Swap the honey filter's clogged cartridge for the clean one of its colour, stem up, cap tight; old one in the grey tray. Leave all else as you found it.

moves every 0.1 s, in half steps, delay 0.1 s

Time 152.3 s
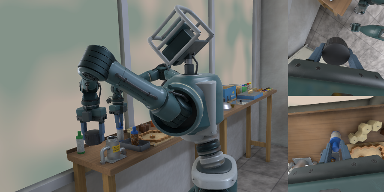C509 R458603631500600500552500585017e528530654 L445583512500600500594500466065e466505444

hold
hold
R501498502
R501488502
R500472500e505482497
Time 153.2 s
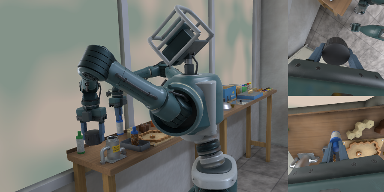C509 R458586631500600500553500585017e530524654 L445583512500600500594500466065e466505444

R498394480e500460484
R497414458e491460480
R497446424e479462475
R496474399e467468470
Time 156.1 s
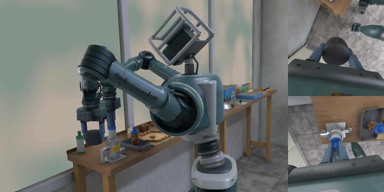C509 R456587566500600500553500585017e500511624 L445583512500600500594500466065e466505444

R500568500e483526498
R500560500
R500546500
R500536500
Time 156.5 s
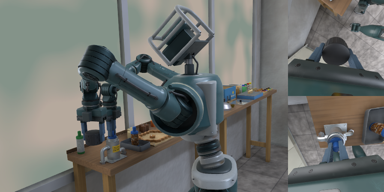C509 R455597566500600500552500585017e497515623 L445583512500600500594500466065e466505444

hold
R500518500
hold
hold
R500520500
R500522500
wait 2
R500512500
R501504502
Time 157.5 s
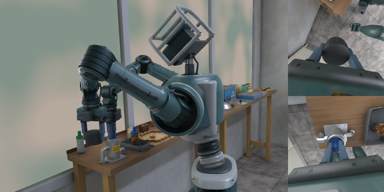C509 R455598566500600501552500585017e497516623 L445583512500600500594500466065e466505444

R500502500
hold
hold
hold
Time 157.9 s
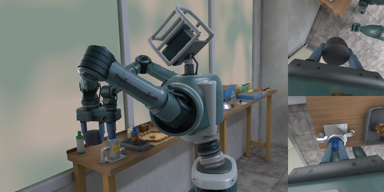C509 R455598566500600500552500585017e497516623 L445583512500600500594500466065e466505444

R500502500500500500520
hold
hold
hold
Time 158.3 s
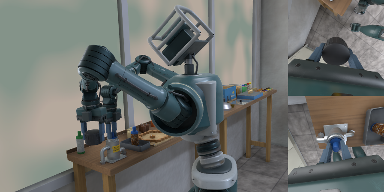C509 R455598566500600500552500585036e497516623 L445583512500600500594500466065e466505444

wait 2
R501500502
R501490502
R501476502
R502454503
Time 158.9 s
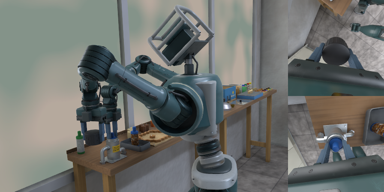C509 R456597566500600500552500585037e497515624 L445583512500600500594500466065e466505444

R505440513 L501500502
R513444536e540474530 L501500511
R525462562e552482549 L505500525
R536482585e564496565 L510500551
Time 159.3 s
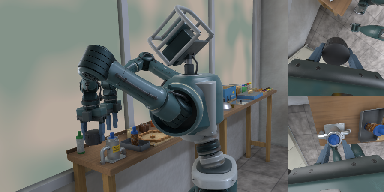C509 R458586571500600500552500585037e505510630 L445583513500600500594500466065e465504446

R539496595e570510573 L516500574
R541502598e576516570 L520500590
R541502598e580520565 L521500598
R541500598500498500500e584524561 L522500605
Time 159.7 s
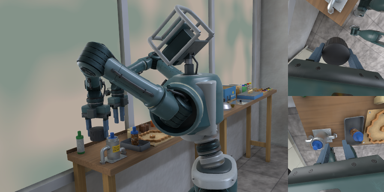C509 R466584591500600500553500585037e521513644 L448583529500600500594500466065e461502462

R539500599e583528554 L522498605
R537502591e578530546 L522500605
R533502580 L522502600
R525500557 L520510594
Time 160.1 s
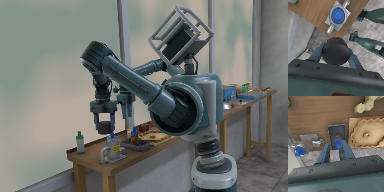C509 R474584613500600500552500586037e537520654 L453583553500600500594500466065e460502483

R516500537 L516520583502500499500
R507500517 L511540556
L506552527
L502546508
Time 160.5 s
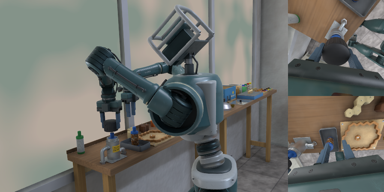C509 R477584618500600500552500586037e541522656 L456590565500600500594500466065e460507496

L501532502
hold
L499506498
L499500498
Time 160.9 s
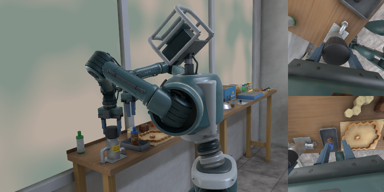C509 R477584617500600500552500585037e541522656 L456594566500600500594500466065e459509497

hold
L500500500
L500504500
L500510500
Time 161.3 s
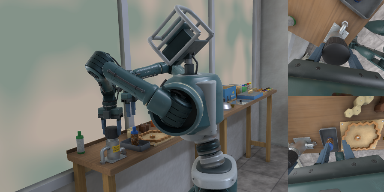C509 R477584617500600500552500585037e541522656 L456595566500600500594500466065e459509497

L500514500
L500512500500504500500
L500506500500522500500
L499506498500546500500
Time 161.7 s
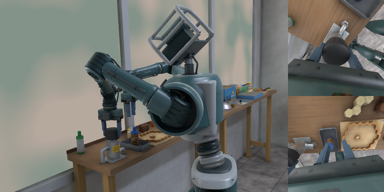C509 R477584617500600500552500585037e541522656 L456596566500600500590500457065e459510498

R498500501 L499506498501580502500
L499506498501608502500
L497506499502624503500
L497506499502626503500
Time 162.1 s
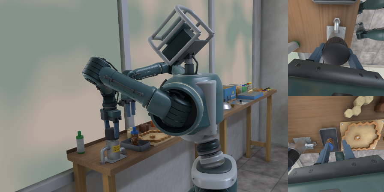C509 R477584618500600500552500585037e541522656 L456597566501600499536499407065e455515496

L497506499504626503500
L497506499504626503500
L497506502505626502500
L497506502505626502500
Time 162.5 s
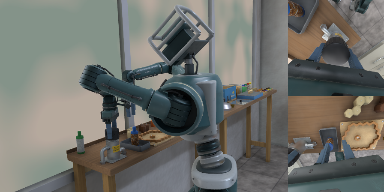C509 R477584618500600500552500585037e541522656 L456597565500600498460498408065e452522494

L497506502507626501500
L497506502506626499500
L497506502506626499500e490522487
L499506503506626499500
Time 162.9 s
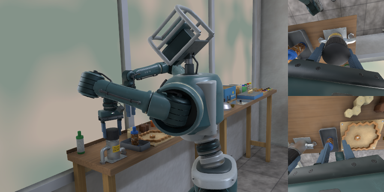C509 R477584617500600500552500585037e541522656 L456597565499600498404498473065e450526494

L499506503505626497500
L499506503505626497500
L499506503505626497500
L499506503504628495500
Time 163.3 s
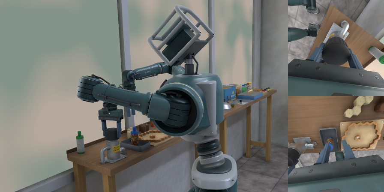C509 R477584617500600500552500585037e541522656 L456597566498600498418499558065e449530493

L501506502503628496500e493520492
L501506502503626496500
L501506502503626496500
L501506502501626497500
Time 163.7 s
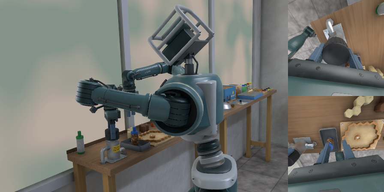C509 R477584618500600500552500585037e541522656 L456597566498600500494500600065e448533492

L500506500501626497500
L500506500501626497500
L500506500501626497500
L500506500499622498500e498510497
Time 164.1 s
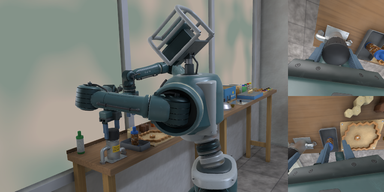C509 R477584618500600500552500585037e541522656 L456597566499600500573501568065e447537491

L500506500499602498500
L499506498500576500500
L499506498500542500500
hold
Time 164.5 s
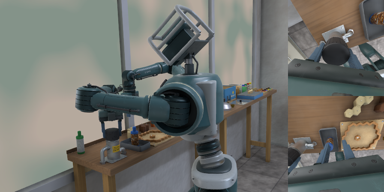C509 R477584618500600500552500585037e541522656 L456597566499600500598501518065e447538491

hold
hold
L500500500
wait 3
L499502498499478498510
L499504498499452498509
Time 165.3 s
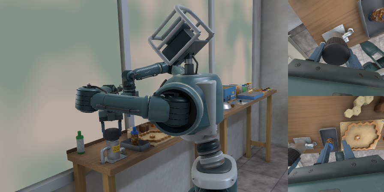C509 R476584618500600500552500585037e541522656 L456597566500600500596500528072e447538491

L499504498499418498500
L500502500499394498500
L500500500499380498500
L500498500499376498500
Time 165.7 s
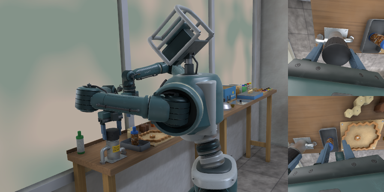C509 R476584618500600500552500585037e541522656 L456598566500600500560500580074e447537491

L500498500499374498500e504480503
L500500500499374498500
L500500500497376499500
L500500500497376499500
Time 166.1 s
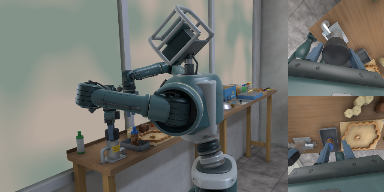C509 R476584618500600500552500585037e541522656 L456598566500600500475500597074e448534492

L500500500500376500500
L500500500500374500500
L500498500499376498500e505478502
L500498500499376498500
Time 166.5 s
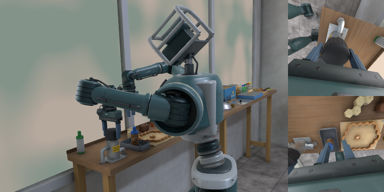C509 R476584617500600500552500585037e541522656 L456598566500600500409500542074e449530492

L500498500499376498500
L500500500499374498500
L500500500499374498500
L500500500499376498500
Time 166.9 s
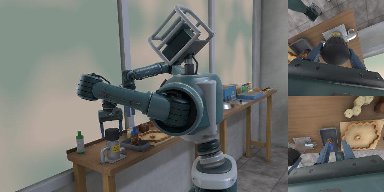C509 R476584618500600500552500585037e541522656 L456597566500600500410500456074e450527492

L500500500499376498500e510472506
L500498500497376499500
L500498500497376499500
L503500501499376498500
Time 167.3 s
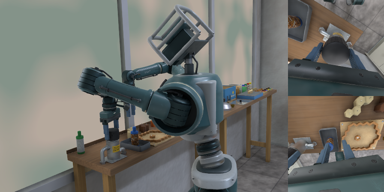C509 R476584618500600500552500585037e541522656 L456597566500600500489500401074e452521494

L500500500499374498500
L500500500499374498500
L500500500499376498500
L502500499499380498500
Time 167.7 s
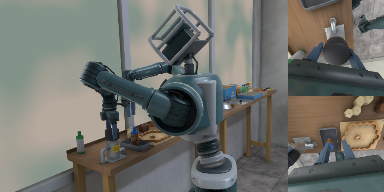C509 R476584618500600500552500585037e541522656 L456597566500600500562500422074e455516495

L500500500499400498500e518472513
L500498500497426499500
L500498500498460501500
L500500500500486500500
